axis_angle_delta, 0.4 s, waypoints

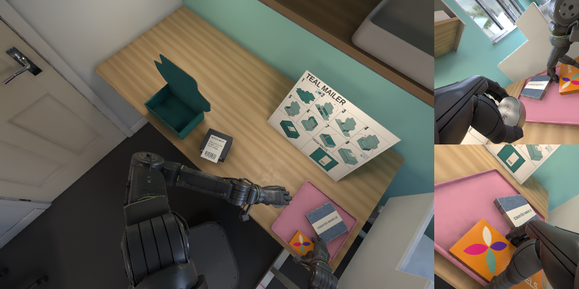R 500 -12 819, -7 -4 -100, 88 46 -8, 79, tips 12 -7 104, 18 85 106, 3 84 105, -10 85 103, -23 85 87. L 421 201 954, 38 -15 -91, -85 34 -41, 48, tips 12 -10 104, 18 -70 105, 4 -71 105, -11 -64 102, -23 -66 92. Base. Camera 185 220 1736, 12 32 -94, 94 -33 1

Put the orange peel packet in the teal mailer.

right position: 0.8 0.4 0.5; rotation: 0.51 -0.86 0.00 3.5; gripper: 7.9; thumb: 0.0 0.1 0.0; index: 0.0 0.0 0.0; middle: 0.0 0.0 0.0; ring: 0.0 0.0 0.0; little: 0.0 0.0 0.0
left position: 0.0 0.0 0.0; gripper: 3.3; thumb: 0.1 -2.7 -0.6; index: -0.1 1.5 -0.2; middle: 0.0 1.1 -0.2; ring: 0.1 0.1 0.1; little: 0.0 0.0 0.0
base: 0.0 0.0 0.0
